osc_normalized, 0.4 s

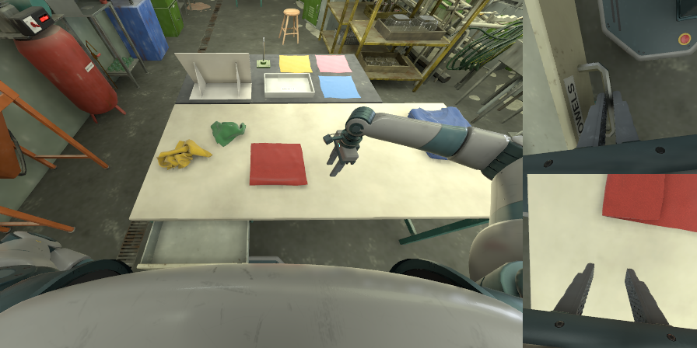R 544 -307 927, 0 0 -100, 100 1 0, 50. L 134 271 729, 25 0 -97, -97 -1 -25, 12. Base. Head 0 58. Camera 123 0 1558, 53 0 -85, 0 -100 0

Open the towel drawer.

[0.000, 0.000, 0.000, 0.000, 0.000, 0.000, 0.22, -0.020, -0.001, 0.000, 0.000, 0.000, 0.000, 1.00, 0.000, 0.000, 0.000, 0.000, 0.000]
